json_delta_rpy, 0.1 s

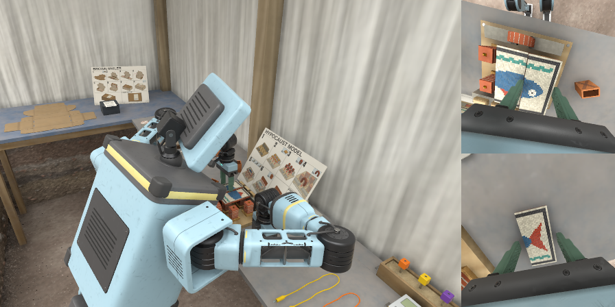R 381 -175 877, -1 0 -100, -32 -95 1, 72. L 455 125 951, -3 -10 -99, 19 98 -11, 58. Base. Camera -292 -731 1738, 58 65 -48, 76 -65 4

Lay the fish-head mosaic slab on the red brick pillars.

{"right": {"position": {"x": 0.2, "y": 0.1, "z": -2.1}, "rotation": {"roll": 0.2, "pitch": -0.1, "yaw": 0.0}, "grip": 0.43}, "left": {"position": {"x": 0.2, "y": -0.3, "z": -1.8}, "grip": 0.66}}
